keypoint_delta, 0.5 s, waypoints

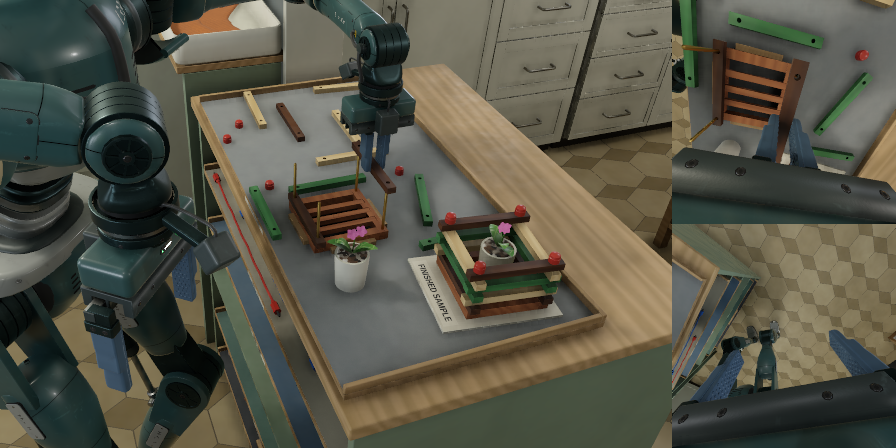R -144 490 467, 0 100 0, -32 0 -95, 110. L 94 653 1025, 0 100 0, 93 0 37, 15. Base. Camera 781, 3 61 79, 100 -5 0

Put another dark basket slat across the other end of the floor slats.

L500532500486500495514500506 B500500500
